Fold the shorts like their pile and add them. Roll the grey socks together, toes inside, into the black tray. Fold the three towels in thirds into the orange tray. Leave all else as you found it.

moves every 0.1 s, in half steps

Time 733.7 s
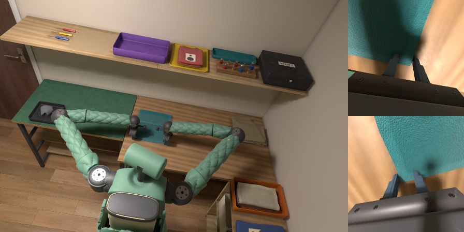C546 R539881535501600507510493599036e651785490 L473881542501600508487508401037e350809515

R501506514516500499500 L503500515515500497500
R503506515514500499492 L503502517514500499500
R502506511510502500500 L504502511510500500492
R501506504506500499492
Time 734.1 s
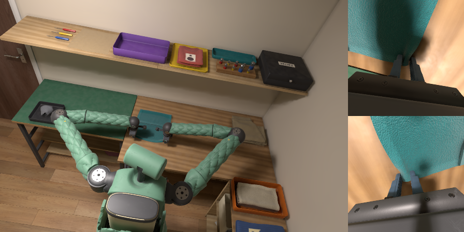C546 R539880537502599517510483598022e651785490 L473881544502599516487516402021e350809514

R502506500502500500500 L502502502502500498492
R502506498500500500494
L502502498502500498494
R502504498500500500497
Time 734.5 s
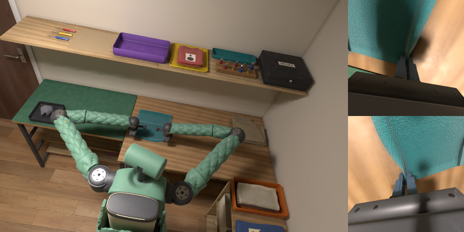C546 R539881538502598517510483598007e651785490 L474881545503598517487517402006e350810514

L500500498502500500497
hold
hold
R502500500498500500497 L502496500498500500500
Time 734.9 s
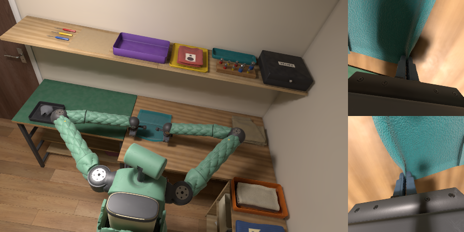C546 R539881538501598518510482598004e651785490 L474881545503598518487518403004e350809514

R503494505 L501492504
R504484513496500499500 L502480513496498501500
R503472519494500499500e493490505 L503468519494496501500
R503462525494500501500e489486504 L503462525494496501500
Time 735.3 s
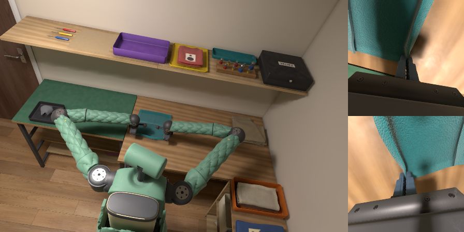C546 R540878541502599514510486598004e650784490 L474877548502599514488515402004e350808515

R503460529494500501500 L503462527494496501500e516482511
R502458533492500500500 L504458531494498501500
R502462531492500500500 L505460529492498500500
R505462529494500501500 L504462531491500502500
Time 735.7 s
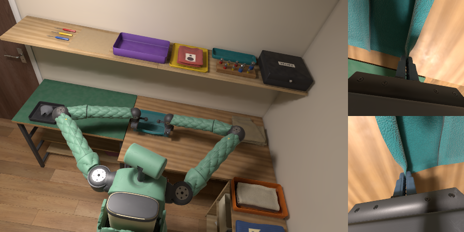C546 R540870548501600509510491599004e649781490 L475870554501600509490509401004e353804516

R505460529494500501500 L504460531493500503500
R505460529492502500500 L505460529494500501500
R505462529492502500500e486492512 L505460529492500500500
R504464531494500501500 L504464531492500500500
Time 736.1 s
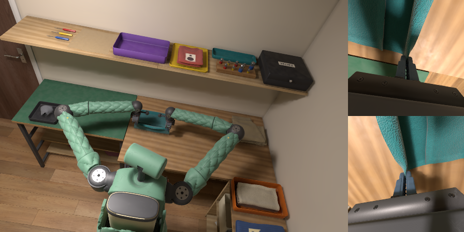C546 R541862555501600503511497599004e647778491 L475861562500600503489503401004e356801518

R504466533494500501500 L504468535494500501500
R504474533492500500500 L503472537494500501500e525490517
R504478535491500502500 L505478538492500500500
R505484540489502502500 L507482540489500502500
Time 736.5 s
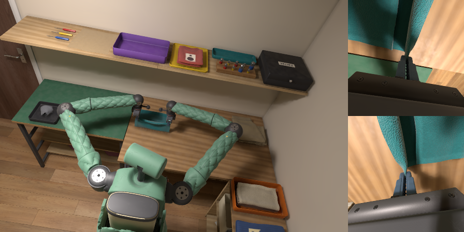C546 R541856563500600498511502599004e644778493 L476856570500600498489498401004e360798521

R506490542487502502500e472514529 L506488542487500502500
R506492546486500501500e465514534 L507490548487502502500
R505492548486500501500e465520536 L505492550487502502500
R505494548487500502500e462522538 L505494548486500501500
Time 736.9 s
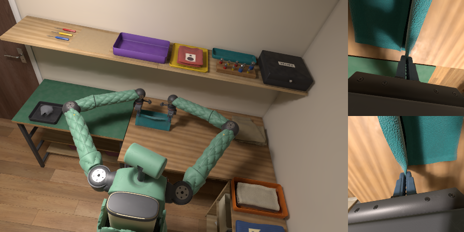C546 R543855573498599487511513598004e639780498 L477854581499599488488488401004e368798526

R506496546487500502500e460520537 L504496545487500502500
R506500542487500502500 L506502544489500502500
R505506540490500500500 L504506542489500502500
R505512540490502500500 L505510540489500502500
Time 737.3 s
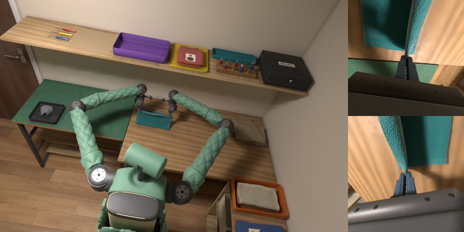C546 R544855583497598478511522597004e632783504 L478855591497598478489478403004e375800530

R505514540490502500500 L505512540489500502500e552516528
R505520538489500502500 L505518538489500502500e550518526
R504524535489500502500 L505524538489500502500e552524526
R506528536490500500500 L506530536490500500500e552530526
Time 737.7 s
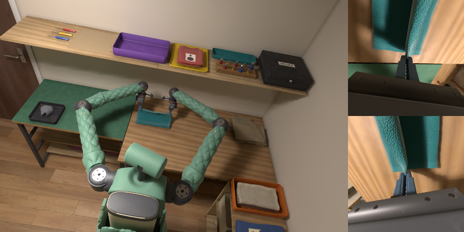C546 R545860592496595470511530595004e626788510 L479860600496595470489470405004e384802535

R504532533490500500500 L506532536490500500500e556532527
R504536533489500502500 L504536535489500502500e558532525
R504540531489500502500 L504538531491502502500
R505538527492500500500 L503536527491502502500
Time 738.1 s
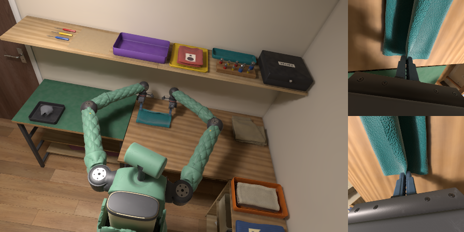C546 R546868600495592462511538592004e618795516 L480868608495593463489462408004e392807539

R502534521494500501500e454542530 L504534521492500500500
R501522514496500501500e461534523 L501524514
R501512506496500499500e468528516 L501512506498500502500
R502504500e473522515
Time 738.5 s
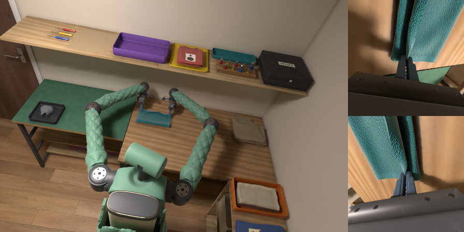C546 R546874604495591459511542590004e614800519 L480874612495591459489459410004e397811541

L502498498
hold
L500498498
hold
hold
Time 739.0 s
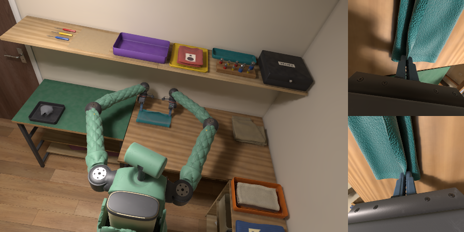C546 R546875604495591458511542590004e613800519 L480875612495591459489458410004e398811541

hold
L498496498
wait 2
L501498496
hold
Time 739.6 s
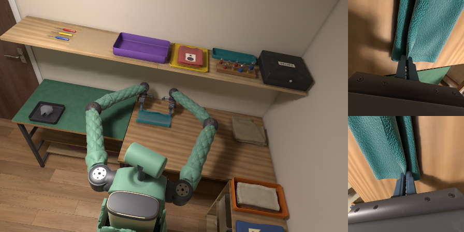C546 R546875604495591458511542590004e613800519 L480875612495591459489458410004e398811541

hold
L500496498
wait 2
R500496498500500502540 L500496498500500500540
R500496498500500502540 L500496498500500500540
R500496498500500500539 L500496498500500500540
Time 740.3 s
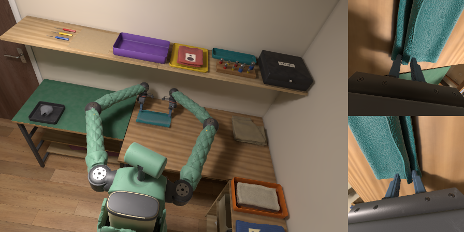C546 R546875604495591458511542590040e613800519 L480875612495591459489458410034e398811541

L500498498500500500525
R501498496
hold
hold
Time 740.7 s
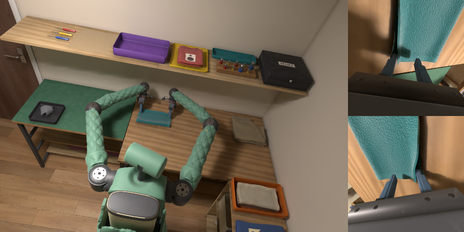C546 R546875604495591458511542590047e613800519 L480875612495591459489458410044e398811541

hold
hold
R500496498
R502496500 L502494498
R502494500 L502492500
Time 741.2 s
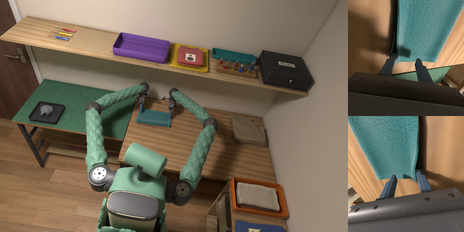C546 R546875604495591458511542590047e613800519 L480874612495591459489458410048e398811541

R502490500 L502488500
R502486502 L500486502
R501484504 L502484502
R501484504502500500500 L501484504502500498500
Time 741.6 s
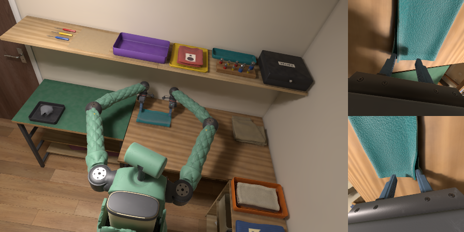C546 R546872606495591458511542590048e613799519 L480872613495591459489458410048e398811541

R501484504506500499500 L501482504506500499500
R501480506513500498500 L501480506513500498500
R501476506517500497500 L503476507516500499500
R501474506519500497500e496486499 L502474509519500497500
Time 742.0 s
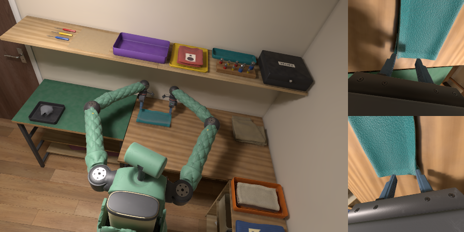C546 R546869607496594467512533594048e614796518 L481868615496595468488467406048e396808540

R500474508518500499500 L502474509519500497500e504486501
R500476508516500499500 L501478506514500499500
R503480507513500498500 L500478508513500498500
R503484505508500500500 L501484504508500500500
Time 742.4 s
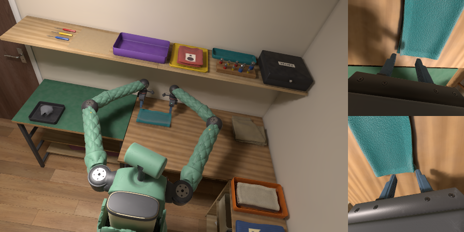C546 R546864609497597478512522597048e617791516 L481864617497597478488478403048e393804539

R502490502506500499500 L502488502506500499500
hold
R500496498
hold
hold
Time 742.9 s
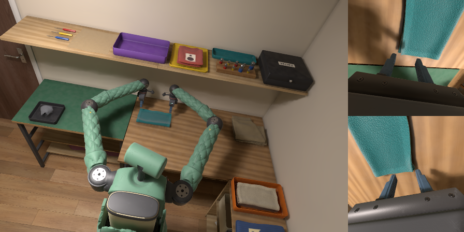C546 R546864610498598480512521597048e617790515 L481863618498598480488480403048e392803538

R496498497 L505498495
R493500497502500500500 L509502494502500500500
R486506497504500501500 L516506493504498501500
R480512500506500499500 L522510492506498499500
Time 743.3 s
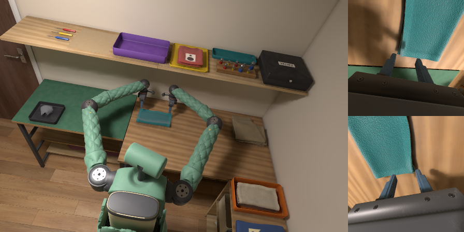C546 R545864610497598481512519597048e617791516 L483864617497598481488481403048e393804539

R475518501508498500500 L524516490508498500500
R478520500508498500500e477516516 L522522492508498500500
R484524499508498500500e479516514 L518526493506498499500
R492526500506498499500 L509526496506498499500
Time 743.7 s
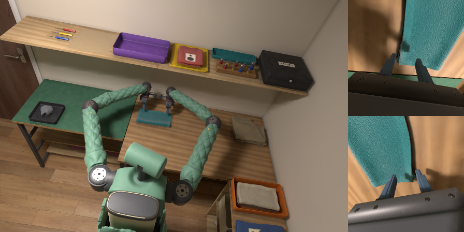C546 R540869610498599486511514598048e615791517 L487869616498599486490486402048e393805539

R496532499 L504532499
R498532498502500500500 L502532498e515526507
R500534498 L502532498e517524507
R502530498 L500530498e517524507
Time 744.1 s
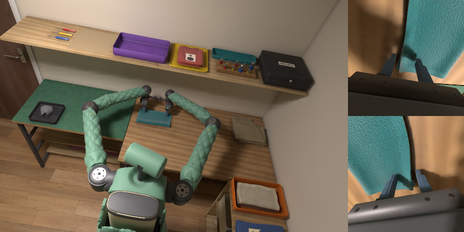C546 R539877611499599488510512599048e615795517 L488877616499599488490488401048e393809539

R502520498 L501522496e517524507
R500510498 L500512498e519516508
R501506496 Le519514508
L500502498
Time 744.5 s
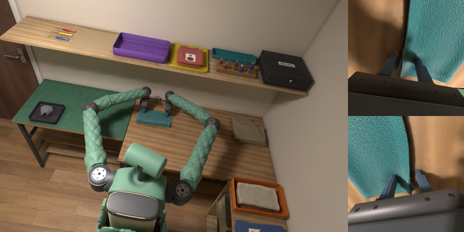C546 R539880611499599488510512599047e615797518 L488880616498599488490488401048e393810539

hold
R500504498
R501504496500500500492 L501502496500500500492
R500504490494500501500 L500502492494500501500
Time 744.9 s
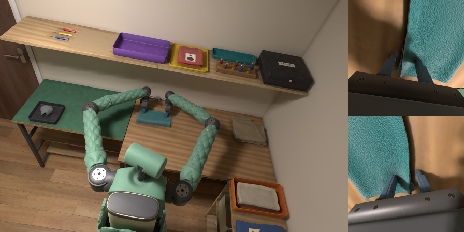C546 R539880610499599487510513599047e615797518 L488880616499599488490487401048e393810539

R499502484487500502500 L499500486488500500500
R499502482486500501492 L499500482486500501492
R499502482486500501492 L499500482486500501500
R499504486490500500492 L498500487492500500492
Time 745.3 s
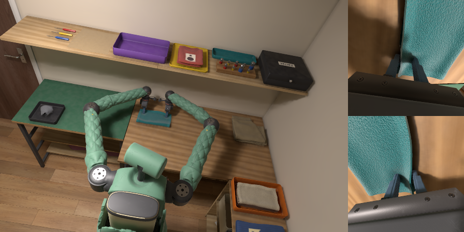C546 R539880608497597478510522597031e614799519 L488880613498597478490478403033e395812540

R500504492496500499492
L499500494500500502492
R501504494500500500492
L500502498500502500492
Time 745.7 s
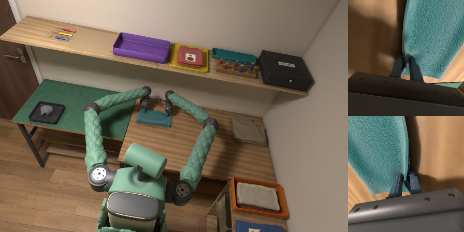C546 R539880607498597476510524597019e613799519 L487880612497597477491477403018e395812540

R503504496500500500492
L500504498500500500495
R503506496500500500494
hold
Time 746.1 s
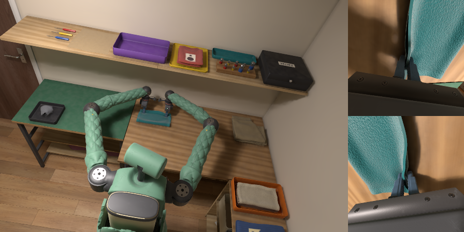C546 R539879607498597476510524597010e613799519 L487880612498597476490476403008e395812540

hold
L500502498500500500497
R503508496500500500496
R503506494 L499502496500500500497
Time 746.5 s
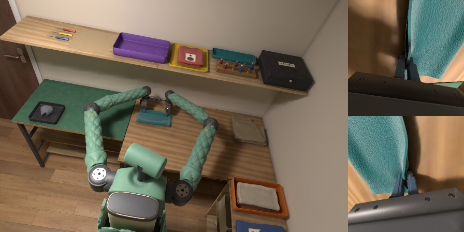C546 R539879607497597476510524597009e613799519 L487880612498597476490476403008e395812540

R504502491 L500498492
R503496484502500498497e498502502 L498490487502500500500
R502490480502500498497e500496498 L497482481
R500482476502500500497e505498497 L498474477502500500500
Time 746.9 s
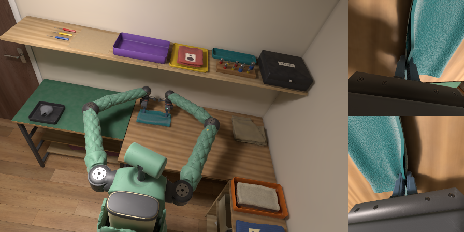C546 R539878606498597477510523597007e615797518 L487879611498597477490477403007e393811539

R499474473504500501500e509498496 L499470475504500501500
R499466473504500499497e507488493 L499464473
R499464473 L499464471502500500500
R499466473502500500500 L497466473502500500500e496490497
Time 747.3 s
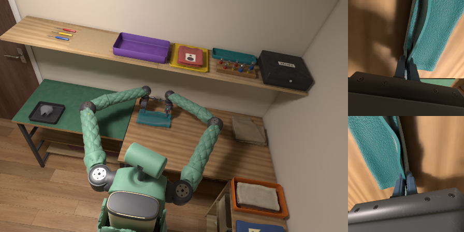C546 R538872600498598480510520597007e619792515 L487872605498598480490480403007e389807537

R499466475504500501500 L499466475504500499500e494490497
R500466476504500499500 L501464474504500499500e494492497
R499464471504498499500 L499464471504498499500e494490497
R500460469506498499500 L500460469506498499500
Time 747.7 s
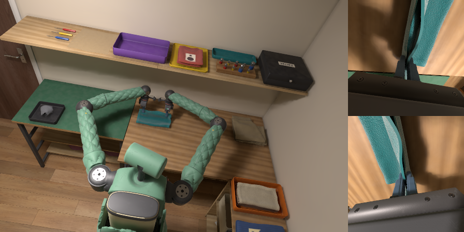C546 R538865595499599483510517598007e623787511 L486865600499599483490483402007e384803535

R502458468506498499500 L502456468508498500500
R504458468506496501500 L504458468506496501500
R504456468506496501500e513482486 L504458468506496501500
R506456471506498499500 L506456469506498499500
